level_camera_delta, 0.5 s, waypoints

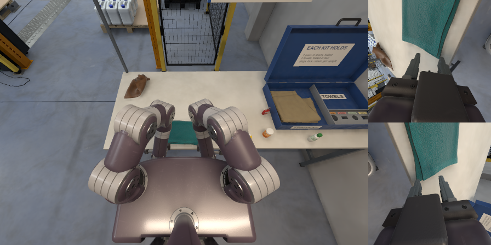R 122 904 330, 0 78 62, -1 -62 78, 46. L -128 905 338, 0 77 63, 0 63 -77, 47. Base. Head 0 62. Camera 1754, 0 88 47, 100 0 0

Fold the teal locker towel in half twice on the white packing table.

R500470512466500500518 L499470513466500500517 B500500500
